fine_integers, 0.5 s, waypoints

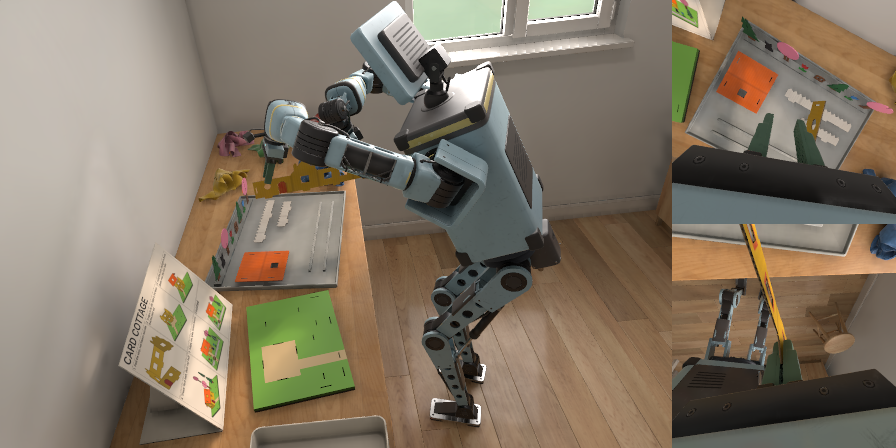R 371 -78 219, -31 -21 -93, 53 -85 1, 1. L 612 140 262, 29 18 -94, 52 -85 0, 30. Base. Camera -99 1396 1036, 30 -77 -57, -95 -30 -10
37078,-7777,21892,28607,8261,-5550,138,61246,14003,26174,-28930,-8122,-5069,2993,0,0,0

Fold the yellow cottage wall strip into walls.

37046,-7745,21885,28638,8266,-5569,0,61584,12183,25856,-28923,-8051,-5125,2993,-5,6,1
